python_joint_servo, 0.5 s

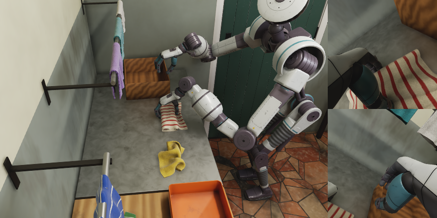R joints 72 36 -37 126 20 -93 49, 729 -133 1045, 31 0 -95, 95 0 31, 36, tips 22 30 153, 30 86 155, 6 86 155. L joints 56 14 -36 109 7 -95 39, 720 18 823, -2 1 -100, -100 -1 2, 87, tips 22 -2 153, 30 -110 155, 6 -110 155. Torso joints 438. Base. Camera 867 1406 1913, -7 -79 -60, -100 9 -1
right.servo_j([1.249, 0.634, -0.654, 2.202, 0.355, -1.632, 0.849])
right.gripper.move(0.036)
right.move_thumb(0.022, 0.030, 0.153)
right.move_index(0.030, 0.086, 0.155)
right.move_middle(0.006, 0.086, 0.155)
left.servo_j([0.983, 0.251, -0.633, 1.897, 0.122, -1.654, 0.676])
left.gripper.move(0.087)
left.move_thumb(0.022, -0.002, 0.153)
left.move_index(0.030, -0.110, 0.155)
left.move_middle(0.006, -0.110, 0.155)
torso.move(0.438)
base.move(0.000, 0.000, 0.000)

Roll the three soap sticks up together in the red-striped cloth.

right.servo_j([1.249, 0.634, -0.654, 2.204, 0.354, -1.632, 0.849])
right.move_thumb(0.021, 0.030, 0.153)
right.move_index(0.030, 0.087, 0.155)
right.move_middle(0.006, 0.086, 0.154)
left.servo_j([0.983, 0.252, -0.631, 1.911, 0.119, -1.661, 0.677])
left.gripper.move(0.072)
left.move_thumb(0.022, -0.024, 0.153)
left.move_index(0.030, -0.097, 0.155)
left.move_middle(0.006, -0.103, 0.154)
